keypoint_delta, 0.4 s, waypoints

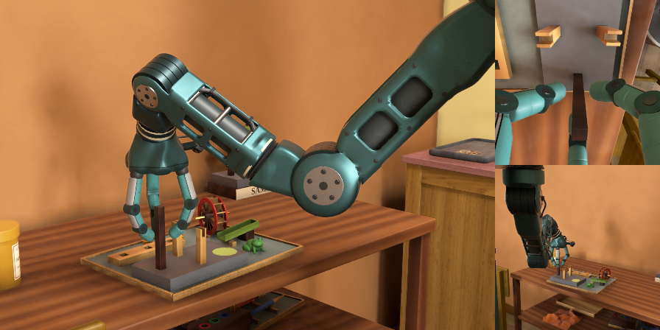R -137 320 1048, 2 100 0, 30 0 -95, 28, tips 0 -22 153, 19 11 153, -19 11 152. Camera 412, 0 21 98, 100 0 0

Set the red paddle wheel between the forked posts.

R500461501499500504501500496t500498500i501500500m499501500
